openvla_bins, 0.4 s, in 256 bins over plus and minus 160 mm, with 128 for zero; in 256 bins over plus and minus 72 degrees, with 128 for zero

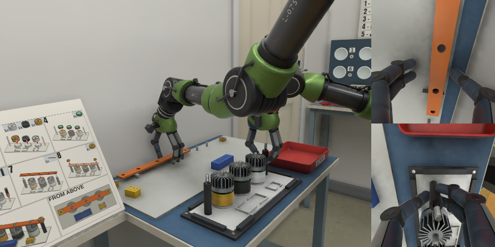R 227 99 884, 8 97 22, 81 7 -58, 7, tips 0 -12 145, 12 13 146, -12 11 146. L -61 112 1020, 7 98 21, -74 -9 66, 55, tips 0 37 145, 12 -36 147, -12 -36 146. Base. Camera 375, -4 -97 -24

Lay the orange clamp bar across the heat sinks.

128 128 128 128 128 128 0 128 128 128 128 128 128 128 128 128 128 127 128 128 128 127 111 128 128 128 128 128 128 128 128 128 128 128 128
